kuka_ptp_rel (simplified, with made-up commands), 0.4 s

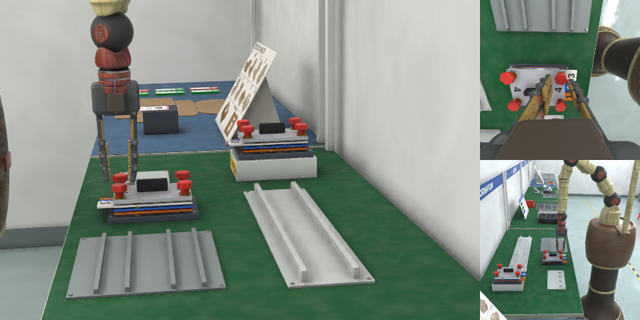R joints -3 35 19 125 34 1 56, 415 20 904, 0 1 -100, -100 -5 0, 36. Torso joints 383. Base. Camera 469 -1563 1277, 12 97 -22, 99 -12 -2

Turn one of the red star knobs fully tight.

PTP_REL {A1 1.12, A2 -4.22, A3 9.05, A4 -5.54, A5 -1.08, A6 0.68, A7 -3.78}
